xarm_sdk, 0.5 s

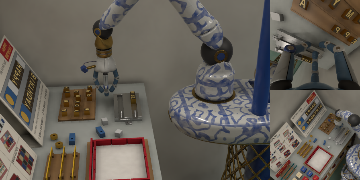R 455 -127 70, -1 0 -100, -2 -100 0, 27, tips 0 -21 147, 18 11 147, -18 11 147. Base. Camera 454 1406 851, -6 -89 -46, -100 8 -2
arm.set_servo_cartesian([454.7, -126.5, 69.8, -179.8, 0.6, -1.2])
arm.set_gripper_position(159)
arm.move_thumb(0.0, -21.5, 146.8)
arm.move_index(18.4, 10.8, 146.7)
arm.move_middle(-18.2, 10.8, 146.9)
base.move(0.0, 0.0, 0.0)

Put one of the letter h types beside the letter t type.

arm.set_servo_cartesian([565.5, -126.7, 68.3, -179.7, 0.1, -1.2])
arm.set_gripper_position(160)
arm.move_thumb(0.0, -21.5, 146.9)
arm.move_index(18.7, 11.1, 146.9)
arm.move_middle(-18.5, 11.2, 147.1)
